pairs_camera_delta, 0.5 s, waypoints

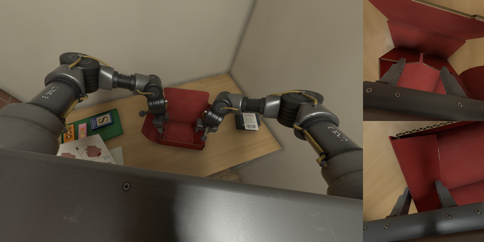R 118 60 795, -12 38 92, -98 -18 -6, 51. L -109 22 785, 0 49 87, 14 -86 49, 75. Base. Head 8 60. Camera 1564, 0 -50 -87

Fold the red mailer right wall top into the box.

R: position x=+11 y=+11 z=+35 rotation rx=+7.5 ry=+8.6 rz=-2.9 grip=-39 | L: position x=-1 y=+6 z=+5 rotation rx=-0.2 ry=-0.2 rz=+0.1 grip=+1 | base forward=+0 left=+0 turn_left=+0.0
